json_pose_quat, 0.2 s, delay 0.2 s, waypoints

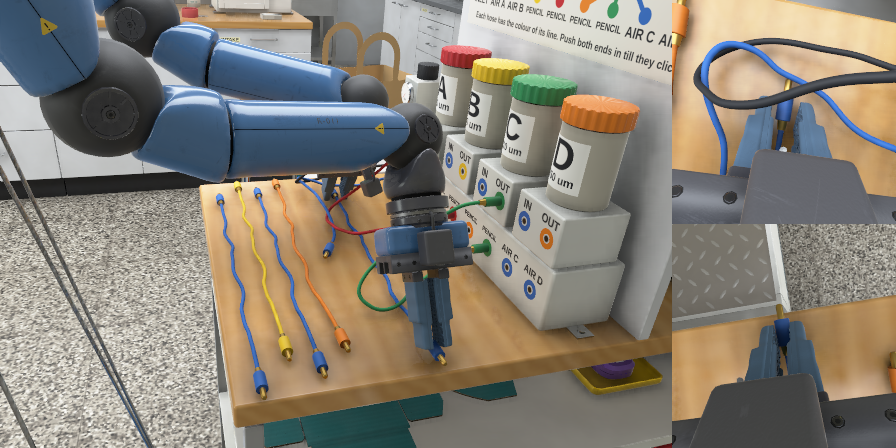R 538 -251 29, 1 -53 -85, -100 -1 0, 11. L 546 174 18, 1 53 -85, 100 -1 0, 21. Base. Camera 286 -693 415, 26 85 -46, 96 -27 5
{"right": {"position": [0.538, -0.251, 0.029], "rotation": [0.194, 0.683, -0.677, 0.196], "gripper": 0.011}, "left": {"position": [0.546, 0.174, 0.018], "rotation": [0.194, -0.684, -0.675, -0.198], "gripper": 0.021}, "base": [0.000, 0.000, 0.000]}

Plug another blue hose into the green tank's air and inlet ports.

{"right": {"gripper": 0.000}, "left": {"position": [0.546, 0.174, 0.017], "rotation": [0.195, -0.679, -0.680, -0.196], "gripper": 0.000}}
